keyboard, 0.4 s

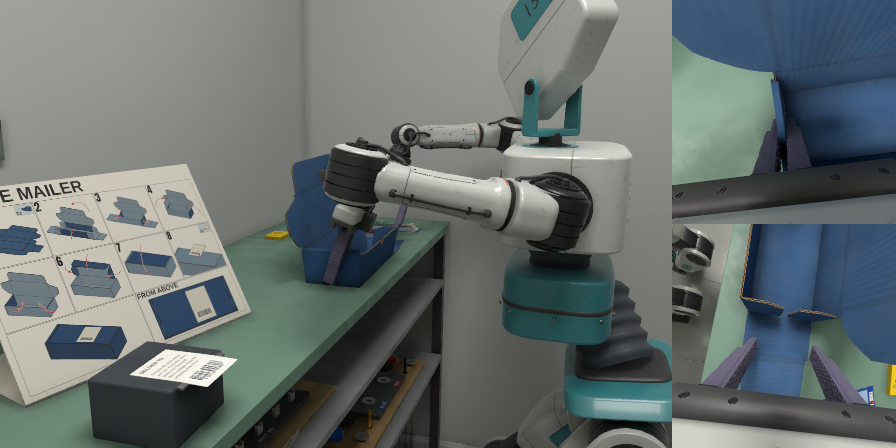R 100 345 1571, -30 92 -24, -92 -22 33, 84. L -12 370 1250, -31 94 11, 33 0 95, 9. Base. Camera 1249, 0 20 98, 100 1 0

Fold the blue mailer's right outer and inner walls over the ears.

R> d2 f1 w1 z40 L> x4
